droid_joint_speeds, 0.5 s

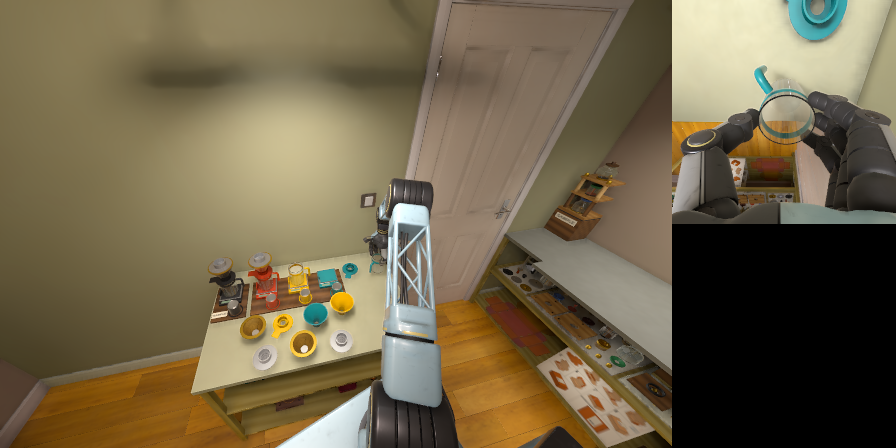R joints 38 59 4 74 -4 46 -16, 724 -475 127, 0 0 -100, 96 -29 0, 68, tips 0 -43 175, 30 39 178, 0 49 178, -30 37 177. Torso joints 632. Base. Camera 18 163 1000, 73 -38 -58, -46 -89 0

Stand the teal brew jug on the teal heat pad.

[0.00, -0.06, 0.15, 0.08, -0.17, 0.01, -0.48, 0.65, 0.000, 0.000, 0.000, 0.000, 0.000, 0.000, 0.000, 0.000, 0.000, 0.000, 0.000, 0.000, 0.000, 0.000, 0.000, 0.000]
